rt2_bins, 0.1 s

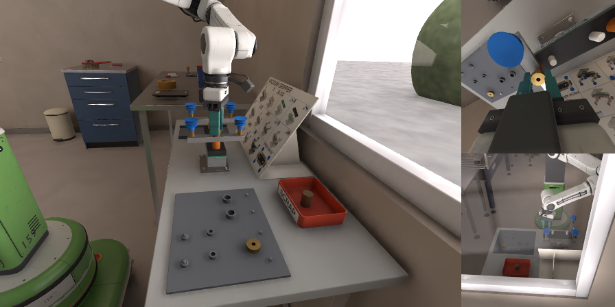R 630 -46 167, 0 0 -100, 35 94 0, 29. Base. Camera 564 -649 395, 16 88 -45, 99 -16 3

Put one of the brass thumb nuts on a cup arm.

0 128 128 127 128 128 95 137 128 128 128
